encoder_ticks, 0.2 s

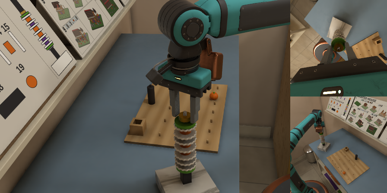R joints -33 -5 92 0 93 148, 518 297 1077, -1 0 -100, 91 -42 -1, 40. Camera 423 1002 1564, 22 -83 -52, -97 -22 -7
1673,1997,3098,2049,3101,3732,40

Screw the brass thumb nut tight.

1672,1995,3099,2048,3096,3334,40
